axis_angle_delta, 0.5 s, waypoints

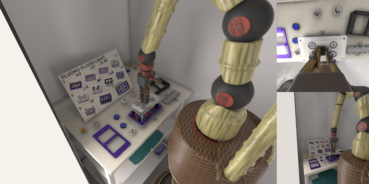R 390 -139 123, 0 0 -100, -33 -94 0, 17. Base. Camera 166 514 775, 29 -70 -66, -93 -38 0

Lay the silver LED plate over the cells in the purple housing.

position: -0.4 0.1 -0.9; rotation: 1.00 -0.02 0.01 0.4; gripper: 1.0
